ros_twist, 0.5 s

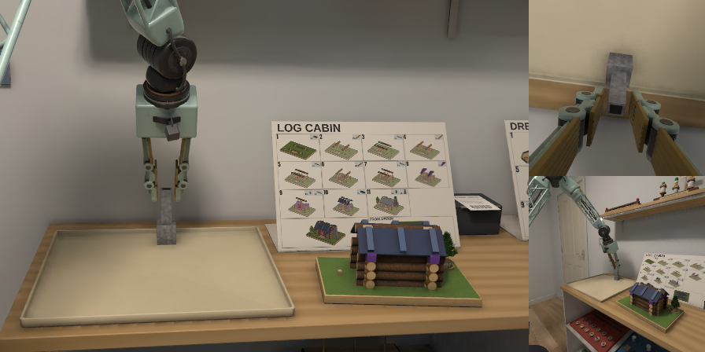R 769 -324 951, 42 -1 -91, 2 100 0, 36. Base. Camera -664 -278 1355, 95 -17 -25, -17 -98 3

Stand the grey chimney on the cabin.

twist: {linear: {x: 0.006, y: 0.001, z: -0.012}, angular: {x: 0.00, y: 0.00, z: 0.01}}
gripper: {position: 0.016}
cmd_vel: {linear: {x: 0.000, y: 0.000}, angular: {z: 0.000}}
